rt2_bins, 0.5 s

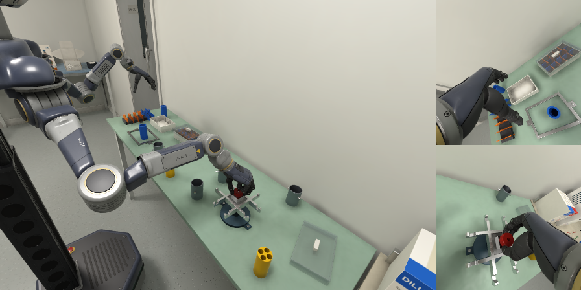R 536 -537 128, 1 1 -100, 80 -60 0, 27, tips 11 25 124, 26 65 126, 6 69 125, -10 43 56, -22 42 51. L 546 301 292, 0 0 -100, -100 0 0, 96, tips 15 12 123, 21 -106 124, 4 -106 125, -13 -107 122, -28 -104 102. Base. Camera 100 -908 657, 56 65 -51, 77 -63 5

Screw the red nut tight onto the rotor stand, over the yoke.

0 129 129 127 127 129 29 255 128 131 127 127 125 127 127 125 126 128 128 128 128 128 128 129 128 127 128 128 128 0 128 128 128 128 128 128 128 128 128 128 128 128 128 128 128 128 128 128
